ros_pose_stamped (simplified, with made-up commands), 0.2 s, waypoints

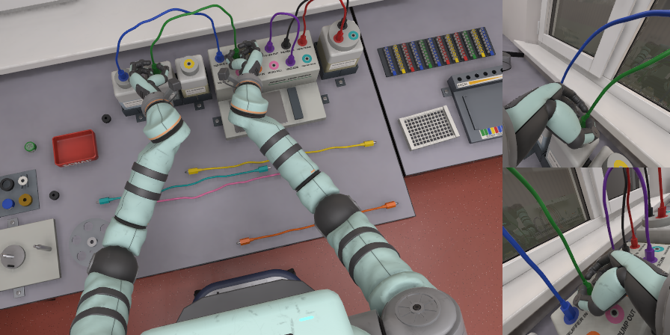R 728 -97 842, 79 43 -44, 47 -88 -3, 5, tips 15 27 90, 15 52 91, 5 36 63. L 705 87 889, 79 -44 -44, -47 -88 3, 5, tips 14 -26 90, 15 -52 91, 5 -36 62. Base. Camera 188 -15 1801, 25 -6 -97, -22 -98 0
right_pose: {position: {x: 0.7284, y: -0.0969, z: 0.8415}, orientation: {x: -0.826, y: -0.196, z: -0.509, w: 0.140}}
right_gripper: {position: 0.0051}
right_thumb: {thumb_x: 0.0145, thumb_y: 0.0266, thumb_z: 0.0903}
right_index: {index_x: 0.0148, index_y: 0.0523, index_z: 0.0913}
right_middle: {middle_x: 0.0052, middle_y: 0.0363, middle_z: 0.0625}
left_pose: {position: {x: 0.7049, y: 0.0865, z: 0.8887}, orientation: {x: 0.824, y: -0.198, z: 0.512, w: 0.142}}
left_gripper: {position: 0.0054}
left_thumb: {thumb_x: 0.0144, thumb_y: -0.0262, thumb_z: 0.0904}
left_index: {index_x: 0.0148, index_y: -0.0522, index_z: 0.0915}
left_middle: {middle_x: 0.0054, middle_y: -0.0361, middle_z: 0.0619}
base: {forward: 0.0000, left: 0.0000, turn_left: 0.000}

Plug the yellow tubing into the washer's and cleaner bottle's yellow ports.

right_pose: {position: {x: 0.7195, y: -0.1016, z: 0.8455}, orientation: {x: -0.825, y: -0.201, z: -0.510, w: 0.138}}
right_gripper: {position: 0.0050}
right_thumb: {thumb_x: 0.0145, thumb_y: 0.0263, thumb_z: 0.0906}
right_index: {index_x: 0.0150, index_y: 0.0525, index_z: 0.0914}
right_middle: {middle_x: 0.0052, middle_y: 0.0362, middle_z: 0.0619}
left_pose: {position: {x: 0.6971, y: 0.0916, z: 0.8928}, orientation: {x: 0.825, y: -0.203, z: 0.509, w: 0.142}}
left_gripper: {position: 0.0046}
left_thumb: {thumb_x: 0.0146, thumb_y: -0.0266, thumb_z: 0.0907}
left_index: {index_x: 0.0148, index_y: -0.0518, index_z: 0.0914}
left_middle: {middle_x: 0.0054, middle_y: -0.0361, middle_z: 0.0621}
base: {forward: 0.0000, left: 0.0009, turn_left: 0.000}
